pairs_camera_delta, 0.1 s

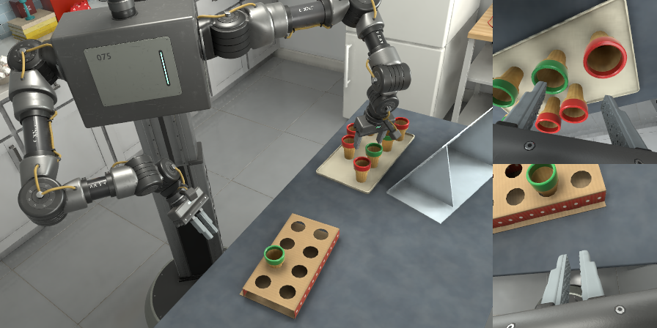R -99 189 1261, 61 76 22, -51 59 -63, 13. L 390 -70 1461, 2 56 83, -96 24 -14, 68. Base. Camera 1905, -11 -77 -63

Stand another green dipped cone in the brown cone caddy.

R: position x=+0 y=+0 z=+0 | L: position x=+26 y=-12 z=+28 rotation rx=+0.0 ry=+0.3 rz=-0.2 | base forward=+0 left=+0 turn_left=+0.0
